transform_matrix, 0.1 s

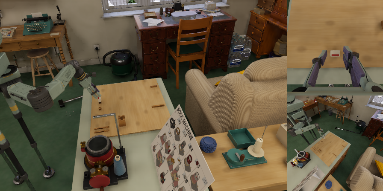R 687 70 96, 46 -1 -89, -2 -100 0, 48. Base. Camera 835 -1188 942, 11 80 -59, 98 -17 -5
matrix: 0.885 -0.020 0.465 0.687 -0.016 -1.000 -0.013 0.070 0.465 0.004 -0.885 0.096; gripper: 0.048
base: 0.000 0.000 0.000

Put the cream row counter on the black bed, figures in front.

matrix: 0.885 -0.017 0.464 0.687 -0.016 -1.000 -0.006 0.070 0.464 -0.002 -0.886 0.096
